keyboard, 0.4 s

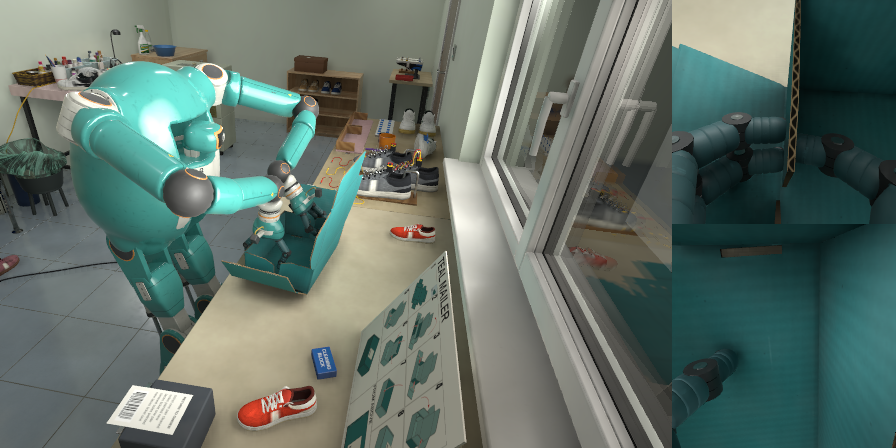R -156 697 983, -6 100 2, -94 -6 32, 65, tips 0 -41 143, 12 42 143, -12 41 143. L -1 678 1133, 61 77 -19, -30 0 -95, 0, tips 0 10 129, 12 -5 129, -12 -5 131. Base. Camera 1476, 3 49 87, 100 -6 0

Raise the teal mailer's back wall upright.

R> z3 L> a3 f4 w1
